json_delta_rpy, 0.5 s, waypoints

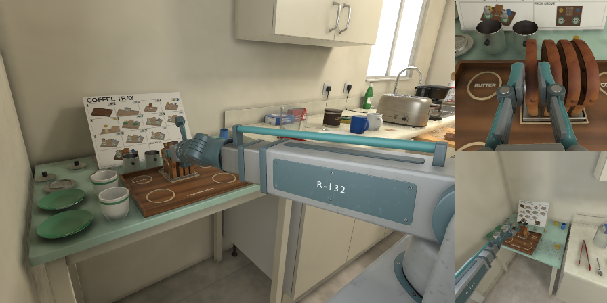R 794 110 110, 95 -2 -31, -1 -100 4, 16. Base. Camera 20 427 398, 77 -55 -33, -58 -82 1

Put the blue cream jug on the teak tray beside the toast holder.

{"arm": {"position": {"x": 18.5, "y": -46.4, "z": 49.5}, "rotation": {"roll": 0.1, "pitch": 0.6, "yaw": 0.0}}, "base": {"forward": 0.0, "left": -0.1, "turn_left": 0.0}}
